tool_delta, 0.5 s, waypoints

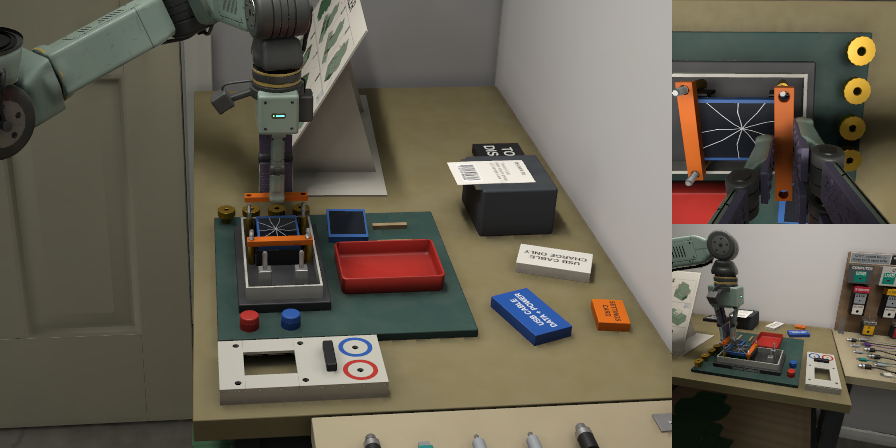R -65 666 1367, 0 100 0, -11 0 99, 12. Camera 767, 1 47 88, 100 -2 0

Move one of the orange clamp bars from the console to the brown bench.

R530580477500500500488
